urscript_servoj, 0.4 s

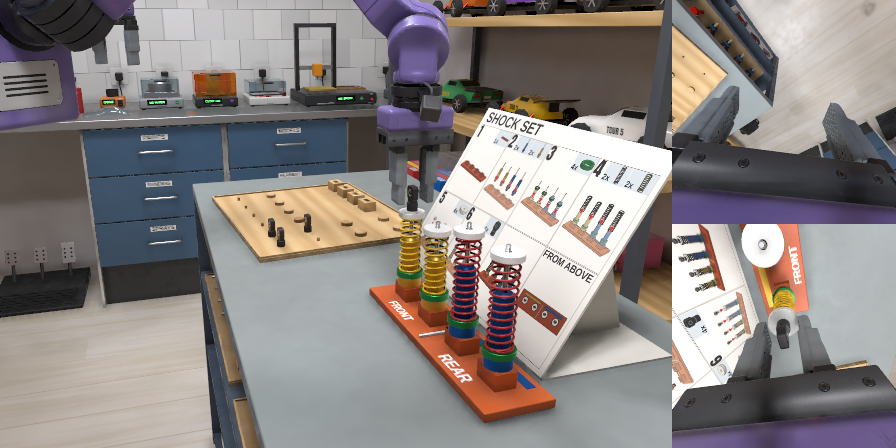R joints 143 30 -55 97 36 -49 -110, 292 -645 995, 0 0 -100, -72 70 0, 32. L joints 155 13 23 102 -4 -72 49, 489 166 1153, 0 0 -100, 0 100 0, 94. Torso joints 837. Base. Camera -474 -966 1220, 82 48 -31, 50 -86 0
servoj([2.5037, 0.5194, -0.9663, 1.6921, 0.6345, -0.8486, -1.9265]) # right
rq_move(168) # right
servoj([2.7053, 0.2323, 0.4016, 1.7764, -0.0705, -1.2577, 0.8470]) # left
rq_move(0) # left
set_torso([0.837])
set_base([0.000, 0.000, 0.0000])

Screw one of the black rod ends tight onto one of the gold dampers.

servoj([2.5107, 0.5242, -0.9640, 1.6903, 0.6224, -0.8454, -1.9557]) # right
rq_move(255) # right
